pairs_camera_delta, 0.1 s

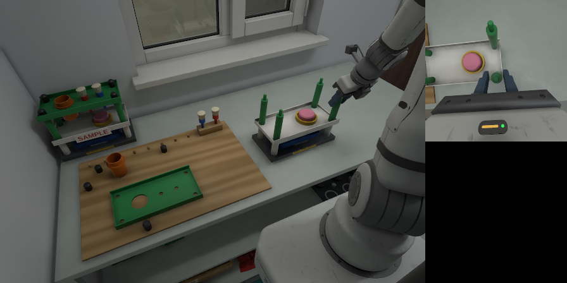R 413 -134 846, -11 40 91, 93 -29 24, 32. Base. Camera 674, -5 -72 -69

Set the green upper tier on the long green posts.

position x=+0 y=-1 z=-1 rotation rx=+0.0 ry=+0.1 rz=-0.1 | base forward=+0 left=+0 turn_left=+0.0
